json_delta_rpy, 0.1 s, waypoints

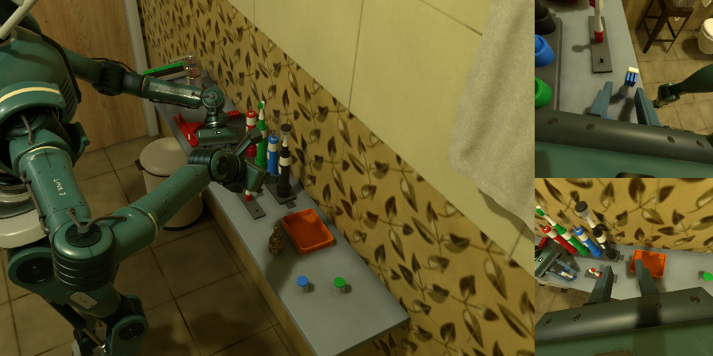R 461 -335 228, 72 27 -64, 35 -94 -1, 36. L 471 -67 25, -26 -72 -64, -94 34 0, 36. Camera 48 -1097 1003, 36 65 -67, 88 -48 0

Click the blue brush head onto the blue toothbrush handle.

{"right": {"position": {"x": -0.1, "y": 0.7, "z": -0.5}, "rotation": {"roll": 0.1, "pitch": 0.1, "yaw": 0.5}}, "left": {"position": {"x": -2.5, "y": -6.6, "z": -6.0}, "rotation": {"roll": -0.1, "pitch": -0.1, "yaw": 0.1}, "grip": 0.00}}
